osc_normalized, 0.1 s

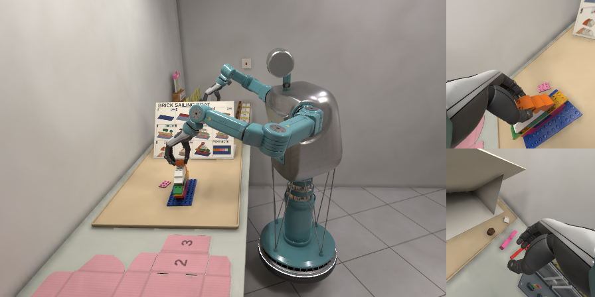R 428 -352 197, 0 1 -100, 99 -14 0, 40, tips 15 19 124, 21 74 125, 4 74 125. L 647 258 145, 0 0 -100, -98 19 0, 27, tips 15 -24 124, 21 -65 125, 4 -66 125. Base. Camera 618 1266 617, -13 -91 -40, -98 17 -5

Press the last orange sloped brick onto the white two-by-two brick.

[0.000, 0.000, 0.000, 0.000, 0.000, 0.000, 0.17, 0.000, 0.000, 0.000, 0.000, 0.000, 0.000, 0.000, 0.000, 0.000, 0.000, 0.000, 0.000, 0.000, 0.000, 0.000, 0.75, 0.000, 0.000, 0.000, 0.000, 0.000, 0.000, 0.000, 0.000, 0.000, 0.000, 0.000, 0.000]
